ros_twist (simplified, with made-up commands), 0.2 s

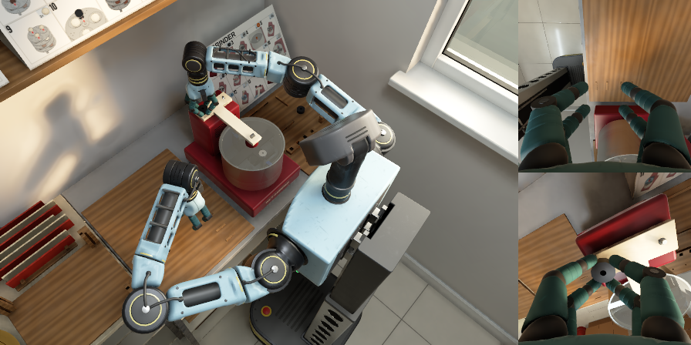R 596 -89 281, 0 0 -100, -50 -86 0, 15, tips 19 -17 130, 19 13 130, -19 9 129, -19 -13 130. L 358 211 270, 0 0 -100, 100 -9 0, 43, tips 19 30 131, 19 -29 131, -19 -29 131, -19 29 131. Base. Camera -90 482 1311, 32 -41 -85, -78 -63 1

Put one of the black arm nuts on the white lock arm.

right_twist: {linear: {x: 0.000, y: 0.002, z: 0.002}, angular: {x: 0.01, y: 0.01, z: 2.20}}
right_gripper: {position: 0.031}
right_thumb: {thumb_x: -0.005, thumb_y: -0.032, thumb_z: 0.001}
right_index: {index_x: 0.000, index_y: 0.038, index_z: 0.005}
right_middle: {middle_x: 0.000, middle_y: 0.060, middle_z: 0.004}
right_ring: {ring_x: 0.000, ring_y: -0.049, ring_z: 0.000}
left_twist: {linear: {x: 0.001, y: -0.003, z: 0.000}, angular: {x: 0.00, y: 0.00, z: 0.00}}
left_gripper: {position: 0.042}
left_thumb: {thumb_x: 0.000, thumb_y: 0.000, thumb_z: 0.000}
left_index: {index_x: 0.000, index_y: 0.000, index_z: 0.000}
left_middle: {middle_x: 0.000, middle_y: 0.000, middle_z: 0.000}
left_ring: {ring_x: 0.000, ring_y: 0.000, ring_z: 0.000}
cmd_vel: {linear: {x: 0.000, y: 0.000}, angular: {z: 0.00}}
